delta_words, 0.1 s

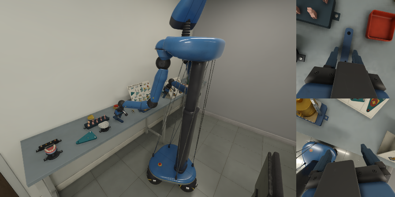R 216 603 1450, -31 91 29, 18 -24 95, 94. L -328 744 1116, -32 91 26, 63 0 78, 46. Base. Camera 1622, 1 41 91, 100 -1 0

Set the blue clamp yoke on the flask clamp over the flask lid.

R right 1 L right 1 down 10 B500500500
